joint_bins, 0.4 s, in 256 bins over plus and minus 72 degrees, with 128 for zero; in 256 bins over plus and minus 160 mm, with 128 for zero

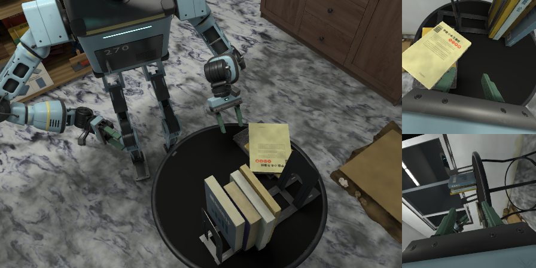R joints 64 58 -108 123 -85 -61 31, 364 -146 65, 84 54 0, 0 -1 -100, 59. L joints 45 28 -18 130 15 -100 -147, 506 259 140, 61 5 -79, 6 -100 -2, 60. Torso joints 374. Base. Camera 1188 -82 1100, -57 19 -80, 35 94 -3

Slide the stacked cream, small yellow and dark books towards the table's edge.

128 128 128 128 128 128 128 137 129 155 132 130 167 126 139 139 128 128 128 128
